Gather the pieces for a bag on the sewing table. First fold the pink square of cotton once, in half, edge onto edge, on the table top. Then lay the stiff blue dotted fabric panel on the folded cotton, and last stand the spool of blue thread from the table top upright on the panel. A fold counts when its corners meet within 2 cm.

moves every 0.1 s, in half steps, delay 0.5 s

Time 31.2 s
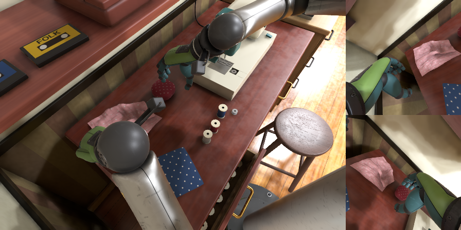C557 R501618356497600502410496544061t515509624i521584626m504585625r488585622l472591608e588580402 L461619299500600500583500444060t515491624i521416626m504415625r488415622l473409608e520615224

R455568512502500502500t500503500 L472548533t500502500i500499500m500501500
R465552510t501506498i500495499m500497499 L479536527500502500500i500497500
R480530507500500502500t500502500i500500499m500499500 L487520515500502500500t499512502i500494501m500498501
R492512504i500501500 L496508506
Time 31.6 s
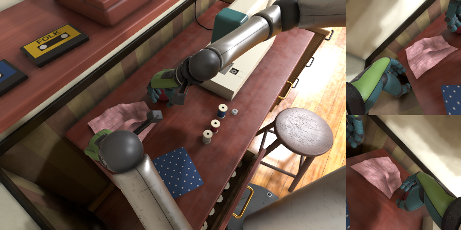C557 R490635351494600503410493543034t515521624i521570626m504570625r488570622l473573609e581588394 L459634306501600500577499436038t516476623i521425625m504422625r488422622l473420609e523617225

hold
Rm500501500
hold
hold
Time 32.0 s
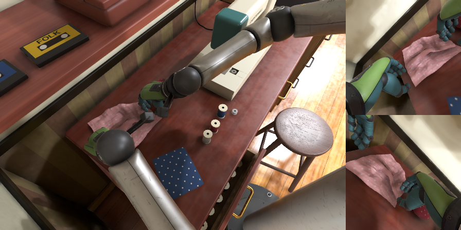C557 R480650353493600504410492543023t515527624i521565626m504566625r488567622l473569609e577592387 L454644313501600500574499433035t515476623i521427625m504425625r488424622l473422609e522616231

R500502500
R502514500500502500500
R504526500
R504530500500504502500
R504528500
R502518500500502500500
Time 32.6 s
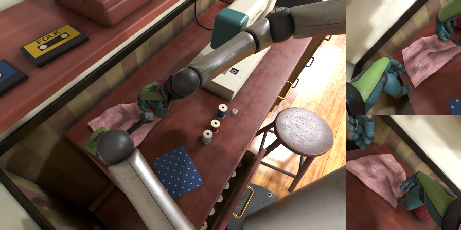C557 R479652353492600504410492543024t515527625i521566625m504567625r488567622l473569609e577592387 L453646314500600500574500433041t515481624i521425625m504425626r488424622l473422609e521616231

R500508500
R500506498
R500506500
R498504500
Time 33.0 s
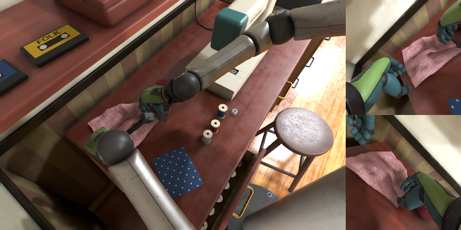C557 R480656353492600504411491545024t515527624i521566625m504567625r488567622l473569609e577593386 L453645314500600500574500433041t515481624i521425625m504425626r488424622l473422609e521616231

R498504500
R500504500
R500506500
R500506502
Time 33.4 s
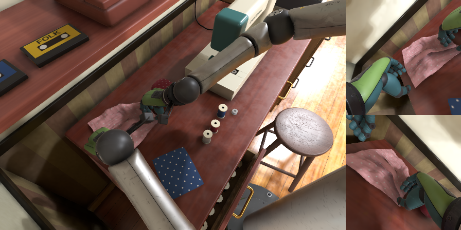C557 R480659353492600504411491546024t515527624i521566625m504567625r488567622l473569609e576593386 L453645314500600500574500433041t515481624i521425625m504425626r488424622l473422609e521616231

R500506500
hold
R500504500
hold
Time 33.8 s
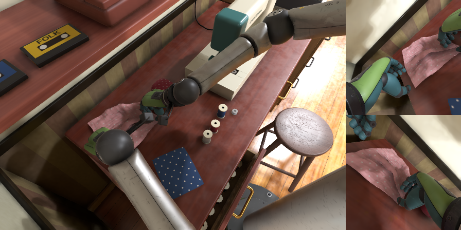C557 R480660353492600504411491546024t515527624i521566625m504567625r488567622l473569609e576593385 L453645314500600500574500433041t515481624i521425625m504425626r488424622l473422609e521616231

hold
hold
R500506502498500496500t500499500
R498508502496500494500
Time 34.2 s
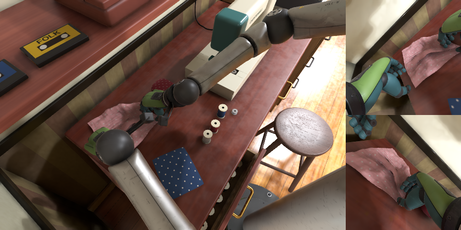C557 R480661353492600504411491546024t515528624i521566625m504567625r488567622l473569609e575592385 L453645314500600500574500433041t515481624i521425625m504425626r488424622l473422609e521616231

R498510502496500492500
R500508502498500494500
Rt501500500
R502508500
hold
Rt501501500
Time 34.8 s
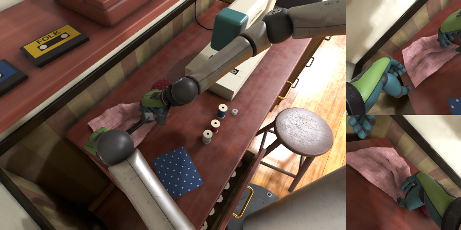C557 R479661353495600502411494546025t515527624i521566625m504567625r488567622l473569609e575592385 L453645314500600500574500433041t515481624i521425625m504425626r488424622l473422609e521616231

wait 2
R500508502500500498500t501497500i500504500m500504500r500504500l500504500
R498508504498500496500t501490500i500511500m500511500r500509500l500510500
R494508504496500496500t501482500i500518499m500519500r500512500l500512500
R494506504t501475499i500524498m500524499r500514500l500517500
R494506504500500498500t501470498i500528497m500527497r500516500l500516498
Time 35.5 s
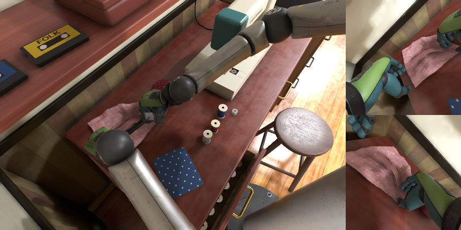C557 R479661353497600502411497546025t515527624i521566625m504566625r488567622l473569609e574591385 L453645314500600500574500433041t515481624i521425625m504425626r488424622l473422609e521616231

R494506504t501469496i500517499m500528496r500518500l500515496
R494506504t500473494i500512501m500527496r500516499l500512494
R494504504t500480493i500506501m500522496r500513500
R492502504t499499500m500502502r500508500l500507496
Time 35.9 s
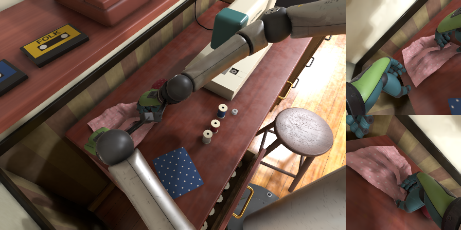C557 R478661354499600500411499546048t516516624i521579625m504580625r488577622l472580610e573591385 L453645314500600500574500433041t515481624i521425625m504425626r488424622l473422609e521616231

R492504504t499509504i500501500m500490504r500507500l499506497
R494506504t499512505m500487504l499506497
R494506506m500492502
R494506504m500493502
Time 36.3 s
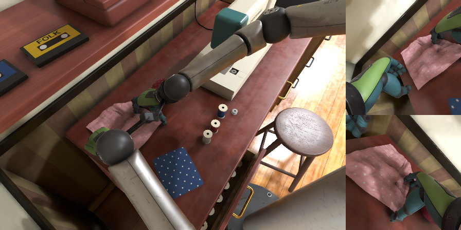C557 R477662355500600500411500546096t516480620i521605624m504615621r487598622l473597606e572591384 L453645314500600500574500433041t515481624i521425625m504425626r488424622l473422609e521616231

R494506504m500494503
R494508504m500495502
R494508504i500499500
R496508504m500498501
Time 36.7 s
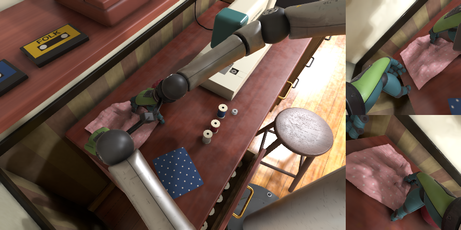C557 R475662356499600501411499546096t515486622i521606624m504611623r487607622l472603603e571590383 L453645314500600500574500433041t515481624i521425625m504425626r488424622l473422609e521616231

R494508506m500500501
R494508506m501501501
R494508506m501503501
R496506504
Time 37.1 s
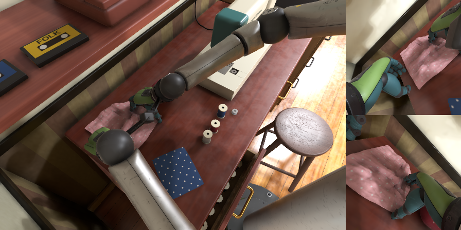C557 R473661356499600501411498546096t515488623i521607624m504605625r487607622l472604602e570590382 L453645313500600500574500433041t515481624i521425625m504425626r488424622l473422609e521616231

R498506502m500504501
hold
hold
Rm500501500
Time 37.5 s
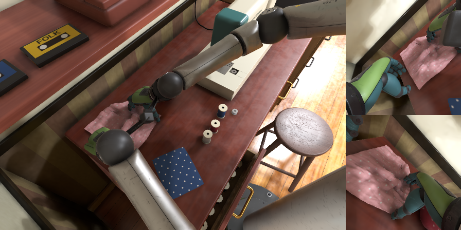C557 R471661357499600501411498546096t515488623i521605624m504603626r487607622l472604602e569589382 L453645313500600500574500433041t515481624i521425625m504425626r488424622l473422609e521616231

hold
hold
Rm500500499
hold
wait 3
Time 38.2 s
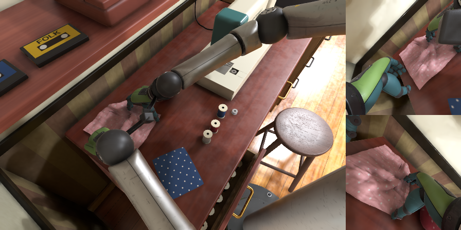C557 R471661358499600501411499546096t515488623i521605624m504607625r487607622l472604602e568589381 L453645314500600500574500433041t515481624i521425625m504425626r488424622l473422609e521616231

Rm499499501
hold
hold
Rm500498501
hold
R502506502
hold
hold
hold
hold
Rm499498501
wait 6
Rm500497500
R502500502t500510502i500491502m500494500r500495500l500497502 L502502502
R504480500t500516502i500485502m500489500r500490500l500493504 L506510502500496500500
R506464498498498498500t500517501i500485501m500488500r500488500l500491505 L508516502500494500500
R516464499498492498500t500512500i500489500m500488500r500489500l501491504 L510516503500492500500
R526474497498486498500t500511500i500490500m500488500r500488500l501490504 L510518505500492500500
R534480496498482498500t500513500i500489500m500488500r500488500l500491502 L510518507500494502500
R534486496498482498500t500507500i500489500m500488500r500488500l500489501 L510516505500494502500
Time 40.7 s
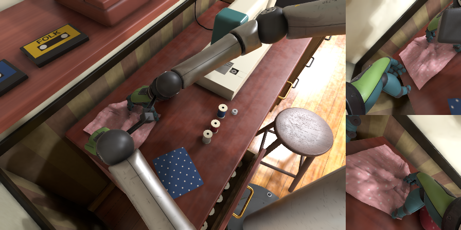C557 R471661358500600501411499546094t515493624i521600625m504603625r487604622l472603603e568589381 L453646314500600500574500433041t515481624i521425625m504425626r488424622l473422609e522616231

R528492498498484500500t500504500i500496500m500493500r500490500l500489500 L508512502500494500500
R518494497500490500500t500502500i500497500m500495500r500495500l500496500 L504508500
R508498498500496498500m500497500r500496500l500497500 L502504500
Rt500510499i500492499m500497500r500498500
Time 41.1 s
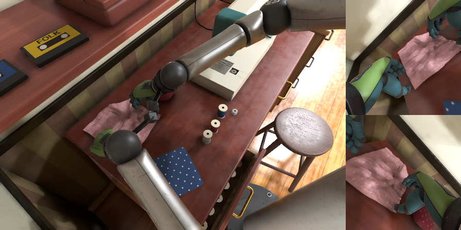C557 R475654357501600500408501539061t515510625i521584626m504587625r487588622l473591609e571586387 L456650315500600500578500437041t515481624i521425625m504425626r488424622l473422609e524618232

Rt499500500i500499500m500499500l500499500
Rt500499500m500499500l500499500
Rt500497500
hold
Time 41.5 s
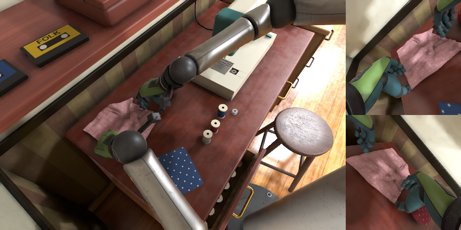C557 R481652357501600499405501530046t515516625i521577626m504578625r487578622l472580609e576584392 L457652315500600500580500440041t515481624i521425625m504425626r488424622l473422609e526619233

R500504500 L500504500
R500516498500500502500 L498516498
R500528498502498502500 L500526498
R500534498502498502500 L500528498
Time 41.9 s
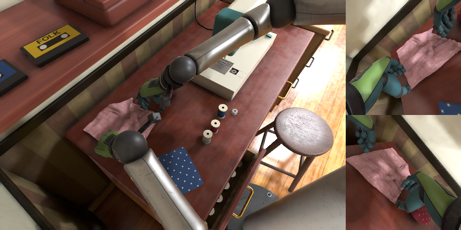C557 R481652357502600499405502530042t515518624i521575626m504575625r488576622l472578609e576584392 L457652315500600500580500440041t515481624i521425625m504425626r488424622l473422609e527619233

R498528498 L500524498
R500518500500500502500 L500516500
R500510500 L500510500
R500506500 L500506500
R500506500 L500506500
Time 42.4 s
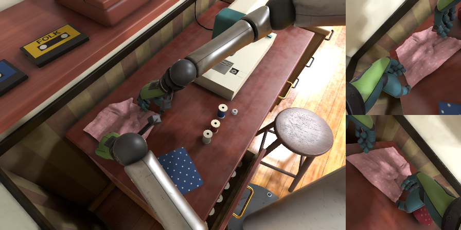C557 R481656356501600500404501529041t515519624i521575626m504575625r488576622l472578609e576585391 L457655315500600500580500440041t515481624i521425625m504425626r488424622l473422609e527620233

R500508500 L500506500
R500508500 L500506500
R500506500 L500508500
R500508500 L500508500
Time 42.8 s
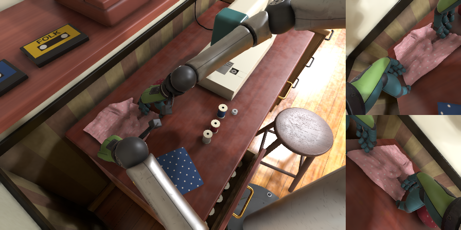C557 R481660356500600500404500529041t515519624i521575626m504575625r488576622l472578609e576588390 L457659315500600500580500440041t515481624i521425625m504425626r488424622l473422609e528620233

Rm500501500 L500508500
hold
R502508500i501502500 Li500499500m500499500
hold
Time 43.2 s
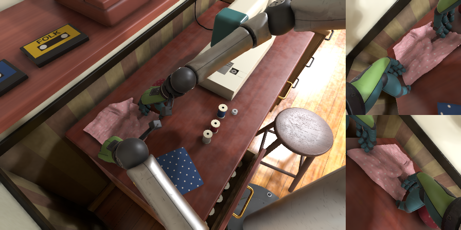C557 R480661356500600500404500529041t515519624i521575626m504575625r488576622l472578609e576588389 L457660315500600500580500440041t515481624i521425625m504425626r488424622l473422609e528620233

Rm500501501
hold
Rt500504501i500496500m500497501r500495500l500496500 L500508498t500496500i500503500m500503500r500505500l500504500
Rt500504500i499495500m500496500l500495500 Li500504500m500504500l500505500
Rt500505500i499495500m500495500r500494500 Lt500495500r500505500l500505500
Rt500506500i500495500m500495500r500494500l500495500 Li500504500m500504500r500505500l500505500
Ri500495500m500495500r500494500l500495500 Lt500495500i500504500m500504500r500505500l500505500
Rt500506500i500495500m500495500r500494500l500495500 Li500504500m500504500r500505500l500505500
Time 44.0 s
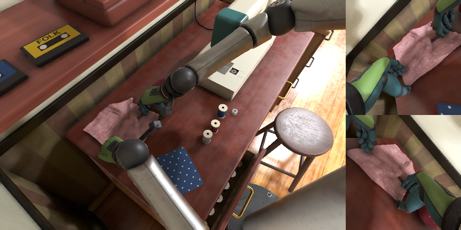C557 R480661356499600500404499529042t515518624i522575625m504575625r488576622l472578609e576588389 L457660315499600500580501440041t515481624i521426625m504425625r488424622l473422609e528620233

R500506502t500507499i500495500m500495500r500494500l500495500 Lt500495500i500504500m500504500r500505500l500505500
Rt500508499i500495500m500495500r500494500l500495500 Lt500494500i500504501m500504501r500505500l500505500
Rt500508499i500495500m500495500r500494500l500495500 Li500504501m500504501r500505500l500505500
Rt500505500i500495500m500495500r500494500l500494500 Lt500493500i500505500m500505500r500505500l500505500
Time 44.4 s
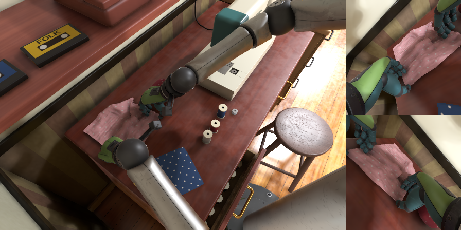C557 R480661356500600499404500529035t515520625i521570625m504570625r488569622l472572609e576588389 L457660315500600500580501440035t515479624i521429625m504429625r488430622l473428609e528620233

R502508500t500504500i500494500m500495500r500494500l500494500 L502508498t500494500i500507500m500506500r500505500l500505500
Rt500504500i500494500m500495500r500494500l500494500 Lt500494500i500507500m500506500r500505500l500505500
Rt500505500i500494500m500495500r500494500l501494500 Lt500494500i500506500m500505500r500505500l500505500
Rt500506500i500494500m500495500r500494500l501494500 L502510498t500494500i500507500m500506500r500505500l500505500
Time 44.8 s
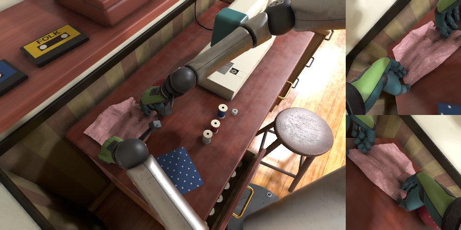C557 R480661356500600499404500529024t515525624i521564625m504564625r488561622l472566609e576588389 L457660315500600500580500440029t515478625i521433625m504435625r488437622l472434609e528620233

Rt500506500i500494500m500495500r500495499l500494500 Lt500494500i500507500m500506500r500506500l500505500
Rt500507500i500493499m500495500l500494500 Lt500493499i500508499m500506499r500506500l500505500
Rt501508499m500495500 Lt500493500i500508498m500506500r500506500l500506500
R500508502t501509499i500496499m500495500 L502508498t500493499m500505500
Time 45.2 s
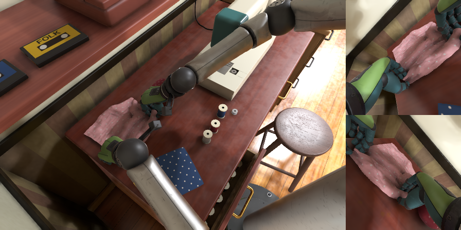C557 R480661356499600500404499529013t515529624i521557626m504557625r487554622l472559609e576588389 L457660315499600501580501440014t515470625i521440626m504441626r488443622l472441609e528620233

R500508502t501510499 Lt500493500m500504500
Lt500491499
Rt500509499i500499500
R500508502t502519493i499492496m501495497 Lt501483494i499508497m500505498
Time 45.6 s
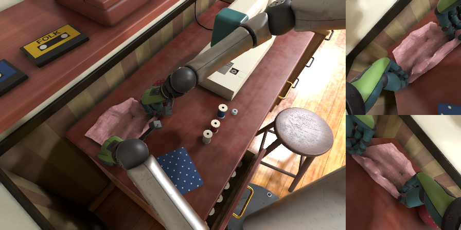C557 R480661356500600499404500529003t514532625i521550626m504551625r487547621l472551610e576588389 L457660315499600501580501440001t515464625i521447626m504448626r487450622l472447609e528620233

R500506502t504534484i497483492m501491495 Lt503466485i498517492m501509495
Rt507547472i496475487m501487492 L500508498t506454473i497525486m502513492
R500506502t506545473 Li497526486
hold
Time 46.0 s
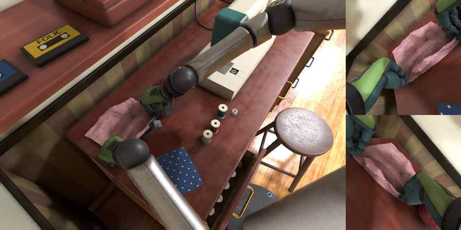C557 R481661356500600499404500529000t515536626i521549625m504548626r487547621l472549609e576588389 L457660315500600500580501440000t515461626i521451625m504452626r488454622l472451609e528620233

R502508500 Li496526486
hold
hold
R502506500 L502504500t507462476
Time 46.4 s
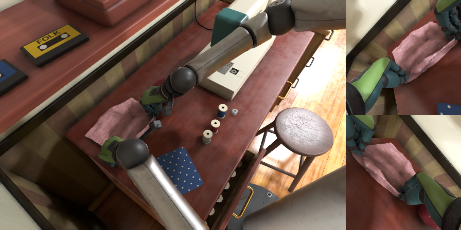C557 R480661356500600500404500529000t515539625i522549625m504548626r487547621l472549609e576588389 L457660315500600500580501440000t513453624i521450626m504455624r488454622l472451609e528620233

R508490496500502500500 L506490496500500500500
R514472493502502502500 L512472495502502500500
R523448487504504504500 L519448489502504502500
R529434482504504504500 L525432487502504504500
R533428480502504504500 L527426485502504506500
R533428480502506504500 L529426486502506504500t501506501i499500500m501494501r500496500l500496500
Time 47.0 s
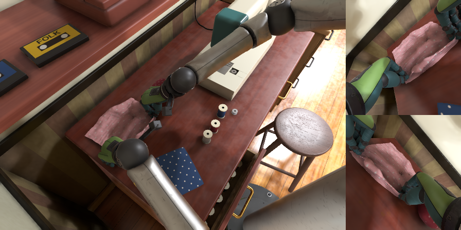C557 R481661356500600500404500529000t515539625i522549625m505548626r487547621l472549609e576588389 L457660315500600500580500440000t514451623i522450626m503455624r488454622l472451609e528620233

R533426482504506504500 L529426486504506504500
R533428480504504504500 L527426487504506504500
R533428482504504504500 L525426487502504504500t501493497i498507497m500498500r500498500
R531428482504504504500 L525426487502504504500t502484493i498512495m500501499
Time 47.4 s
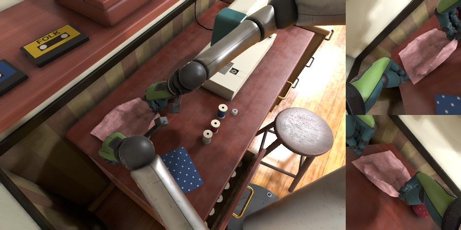C557 R486649353497600502405496532000t515539625i522549625m505548626r487547621l472549609e579585393 L461648312497600502578504438000t514451623i522450626m503455624r488454622l472451609e529621229

R529428482504504504500 L525426487502504502500t502485493i499511495m499500500
R529426482504504504500 L523424487502506502500t502488495i499510496
R529428484504504504500 L523426487502506502500t501496498i499507498m499498502
R527434485504504504500 L521434489502504502500t500503500i499503499m499496502
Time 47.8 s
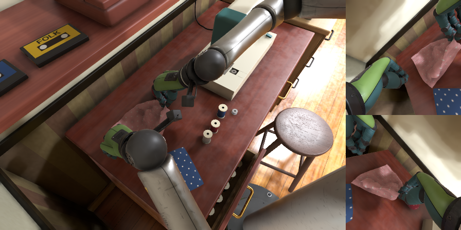C557 R493633349493600505407492535000t515539625i522549625m505548626r487547621l472549609e581581397 L467632309493600505575508435000t515455624i522447626m504453623r488450622l472448609e529620224

R510474495500504500500 L502482502498502496500t500503500i499503499
R490520507494502494500 L477532517493502490500t500502500i500502499
R467540526496500494500 L456548532t500500499i500503499
R450536539502500500500 L446538541498500498500
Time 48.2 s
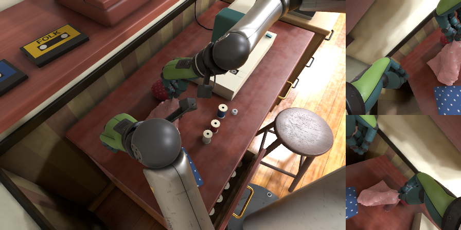C557 R499617345489599508408487538000t515539625i522549625m505548626r487547621l472549609e580576400 L472615307491599507573511432000t515452623i523447626m504453623r488449622l472447609e525618223

R442530543504500506500 L442528543
R440530545504500508500 L440528545
R444536541504500506500 L444540541502500502500m501500500
R450546535 L452550535504500504500t501498500
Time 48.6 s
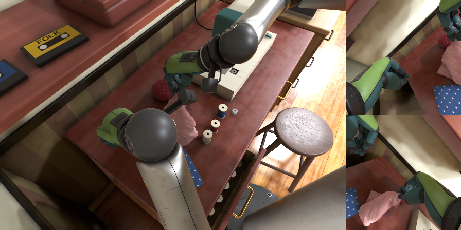C557 R500614345491599507409489540000t515539625i522549625m505548626r487547621l472549609e579574400 L471614308495600504572507431000t514456623i522448626m503450625r488449622l472447609e522616226

R454556534 L456556532506500506500
R458560532 L460560530504500506500m500501500
R467564526500500500500 L469564522
R477566515498500498500 L481564513498498498500
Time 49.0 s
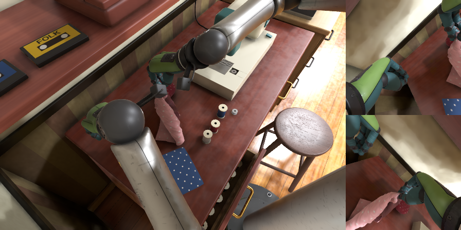C557 R487621355487599510409485539000t515539625i522549625m505548626r487547621l472549609e579575399 L458621318495600504572506431000t514457622i523448626m503450625r488449622l472447609e518614233

R504560494492500492500 L508558494493498490500
R531552476489500487500 L533550478489500485500
R538540472491500489500 L538540472493500490500
R529530480494500492500 L527528477t501497499
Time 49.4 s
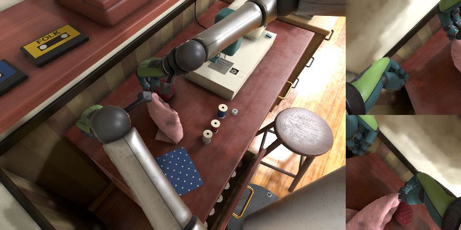C557 R477634362487599510409484539000t515539625i522549625m505548626r487547621l472549609e577578396 L449634324492600506571510431000t514457623i523448626m503450625r488449622l472447609e518613238

R515516489496500494500 L517516487
hold
hold
hold
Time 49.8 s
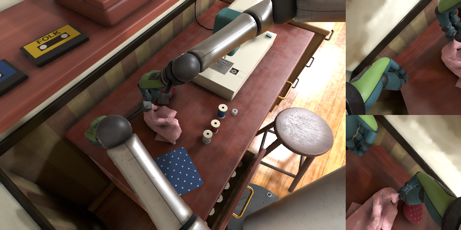C557 R479645360493600505409491540000t515539625i522549625m505548626r487547621l472549609e576582394 L451645323499600501572501431000t514457623i523448626m503450625r488449622l472447609e519614239

R506486494 Lt501500500i499500500m500499500r500498500l500498500
R513470489502500502500 Lt500512502i501489502m499488501r499487501l498489502
R519452483502500504500 Lt500528501i501475501m498473502r500476501l499474501
R523440479502500506500 Lt500531500i500471499m501476500r500474500l501472499
R525434477502500506500 Li499478499m502486499r501484499l502480498
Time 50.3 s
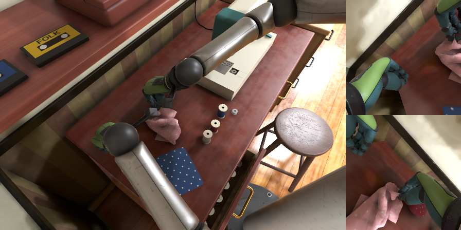C557 R483649357497600502408497540000t515539625i522549625m505548626r487547621l472549609e577584393 L455649320501600500572500431000t514456623i523448626m503450625r488449622l472447609e522617236

R525436477502500504500 Li498490498m502490498r500490499
R525434477502500504500 Lt501503500
R523434477502500504500
R521434477502500504500 Li499501500l500499500
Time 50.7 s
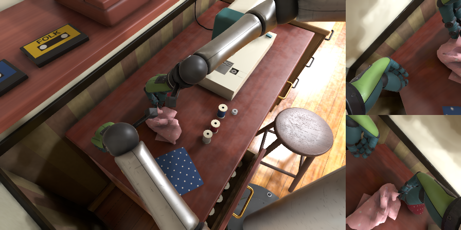C557 R485645356496600503408495540000t515539625i522549625m505548626r487547621l472549609e578582395 L455649320501600500572499431004t514462624i523443627m503443626r487442622l471441611e522617236

R517432479502500504500
R517432481
R515432481500500502500
R515434479502500504500e486480499
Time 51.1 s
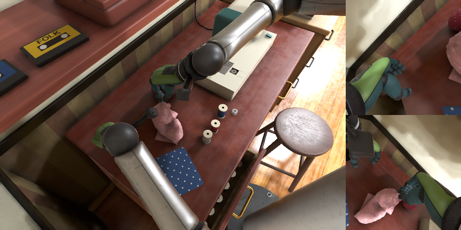C557 R491629350491600504409490540000t515539625i522549625m505548626r487547621l472549609e579577398 L455649320501600500572499431056t514489624i522417625m504419625r487418622l472416609e522617236

R515432479e484480497
R515432481502500502500
R513434481502500504500
R511446485
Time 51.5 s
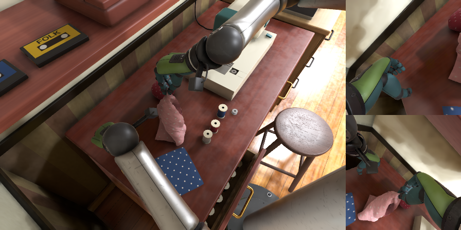C557 R494616346488599505409487540000t515539625i522549625m505548626r487547621l472549609e578572400 L455649320501600500572499431056t515489624i521418625m504418625r487418622l472415609e522617236

R509462488
R504480494
hold
R500500500
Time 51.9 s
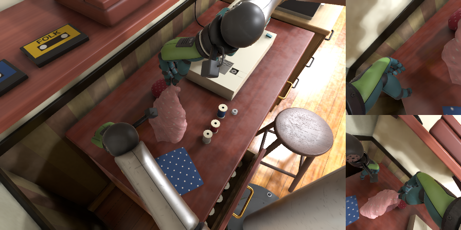C557 R498599341486599507410484540000t515539625i522549625m505548626r487547621l472549609e574567399 L455649320501600500572499431056t515489624i521418625m504418625r487418622l472415609e522617236

hold
hold
hold
hold
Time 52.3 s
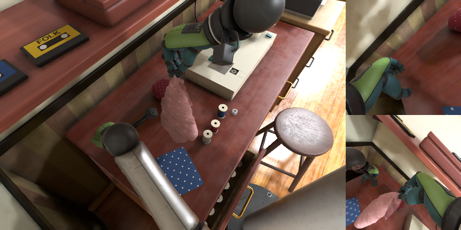C557 R500590339484599507410483540000t515539625i522549625m505548626r487547621l472549609e572563399 L455649320501600500572499431056t515489624i521418625m504418625r487418622l472415609e522617236

hold
hold
hold
hold
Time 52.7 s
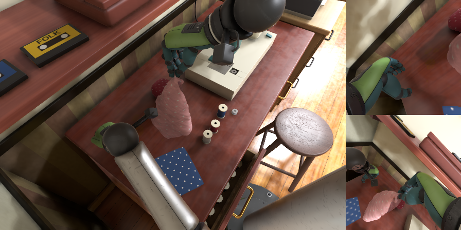C557 R500590339484599507410483540000t515539625i522549625m505548626r487547621l472549609e572563399 L455649320501600500572499431056t515489624i521418625m504418625r487418622l472415609e522617236

hold
hold
hold
hold
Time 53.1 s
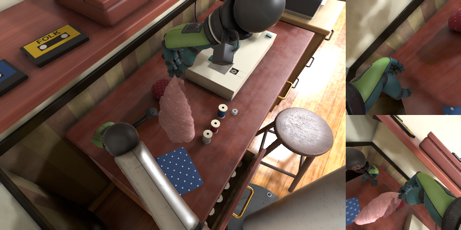C557 R500590339484599507410483540000t515539625i522549625m505548626r487547621l472549609e572563399 L455649320501600500572499431056t515489624i521418625m504418625r487418622l472415609e522617236

hold
hold
hold
hold
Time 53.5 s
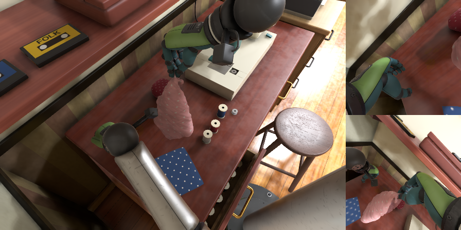C557 R500590339484599507410483540000t515539625i522549625m505548626r487547621l472549609e572563399 L455649320501600500572499431056t515489624i521418625m504418625r487418622l472415609e522617236

hold
hold
hold
hold
